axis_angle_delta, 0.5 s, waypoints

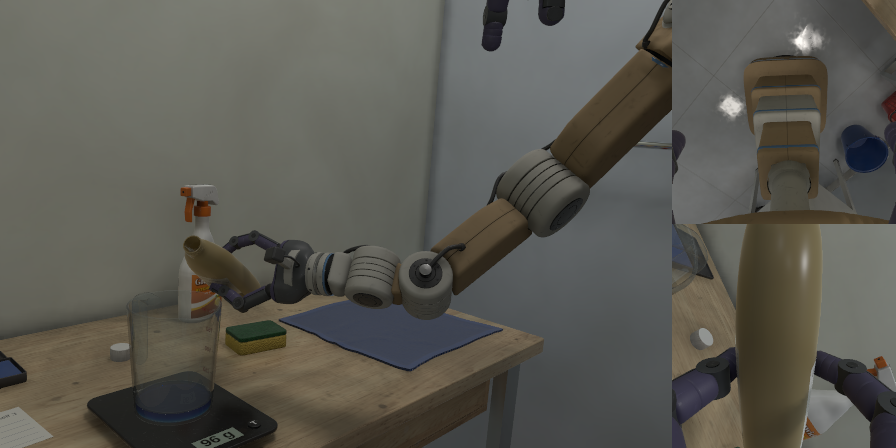R 634 -391 184, 91 -40 -9, -14 -51 85, 38, tips 0 -32 146, 0 23 146. L 347 -2 493, 0 0 -100, 0 -100 0, 126, tips 0 75 146, 0 -74 147. Camera 482 473 412, -1 -98 -18, -100 0 6

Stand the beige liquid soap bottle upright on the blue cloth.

right position: -0.1 -0.6 -0.3; rotation: 0.97 -0.22 0.00 8.2; gripper: 2.4; thumb: 0.0 2.1 -0.6; index: 0.0 -2.9 -1.2
left position: 0.0 0.0 0.0; rotation: -0.77 -0.63 0.10 0.1
